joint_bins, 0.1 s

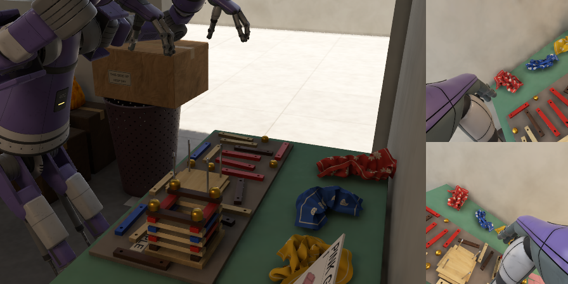R joints 136 20 -68 125 -92 112 -78, 357 8 404, 0 0 -100, 100 0 0, 96, tips 15 -12 123, 21 106 124, 4 106 125, -13 107 122. L joints 81 74 -14 118 79 -102 32, 430 349 385, 0 0 -100, -100 0 0, 96, tips 15 12 123, 21 -106 124, 4 -106 125, -13 -107 122. Torso joints 444. Base. Camera 959 -983 634, -36 84 -39, 92 40 1

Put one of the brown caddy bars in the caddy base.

128 128 128 129 128 128 128 255 128 128 128 128 128 128 128 128 128 128 128 128 128 128 128 129 128 128 129 255 128 128 128 128 128 128 128 128 128 128 128 128 128 130 128 130
